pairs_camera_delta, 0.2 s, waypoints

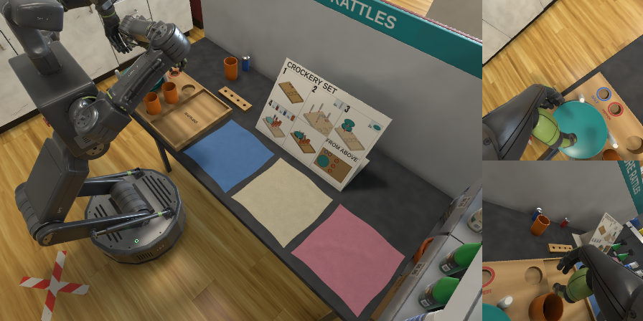R -264 -373 1224, 10 59 80, 99 -11 -4, 25, tips 15 27 124, 24 67 125, 6 67 126, -10 40 66, -21 39 60. L -470 -485 1292, 50 77 39, 50 11 -86, 67, tips 15 -6 125, 21 -88 125, 4 -88 125, -12 -88 122, -27 -90 109. Base. Camera 1753, 0 -57 -82

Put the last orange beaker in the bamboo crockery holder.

R: position x=+29 y=-16 z=+11 rotation rx=+0.4 ry=-1.1 rz=-1.0 grip=-1 thumb thumb_x=+0 thumb_y=+0 thumb_z=+0 index index_x=+0 index_y=+0 index_z=+0 middle middle_x=+0 middle_y=+0 middle_z=+0 ring ring_x=+0 ring_y=+0 ring_z=-1 little little_x=+0 little_y=+0 little_z=+0 | L: position x=+0 y=+0 z=+0 thumb thumb_x=+0 thumb_y=+1 thumb_z=+0 index index_x=+0 index_y=+0 index_z=+0 ring ring_x=+0 ring_y=+0 ring_z=+0 little little_x=-1 little_y=+0 little_z=+0 | base forward=+0 left=+0 turn_left=+0.0
